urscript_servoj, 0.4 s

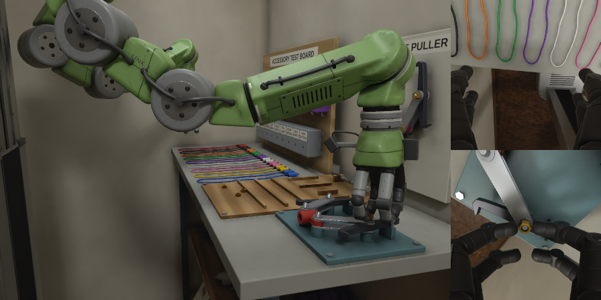R joints 23 22 19 66 130 131 75, 553 -403 42, 3 -5 -100, 83 56 0, 15, tips 19 -16 130, 18 15 131, -18 14 130, -18 -14 130. L joints 27 -34 83 66 65 -154 128, 393 355 119, 0 0 -100, 0 -100 0, 126, tips 18 74 147, 18 -74 147, -18 -74 147, -18 74 147. Torso joints 780. Base. Camera 153 -828 259, 30 94 -18, 95 -31 -1
servoj([0.3931, 0.3753, 0.3392, 1.1569, 2.2690, 2.2919, 1.3064]) # right
rq_move(224) # right
set_thumb([0.019, -0.016, 0.130]) # right
set_index([0.018, 0.015, 0.131]) # right
set_middle([-0.018, 0.014, 0.130]) # right
set_ring([-0.018, -0.014, 0.130]) # right
servoj([0.4681, -0.5889, 1.4403, 1.1557, 1.1330, -2.6822, 2.2360]) # left
rq_move(0) # left
set_thumb([0.018, 0.074, 0.147]) # left
set_index([0.018, -0.074, 0.147]) # left
set_middle([-0.018, -0.074, 0.147]) # left
set_ring([-0.018, 0.074, 0.147]) # left
set_torso([0.780])
set_base([0.000, 0.000, 0.0000])

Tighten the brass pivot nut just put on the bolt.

servoj([0.3902, 0.3328, 0.4317, 1.0921, 2.3593, 2.2505, 0.3698]) # right
rq_move(225) # right
set_thumb([0.019, -0.015, 0.130]) # right
set_middle([-0.018, 0.015, 0.130]) # right
set_ring([-0.018, -0.016, 0.131]) # right
set_base([0.000, 0.000, 0.0001])
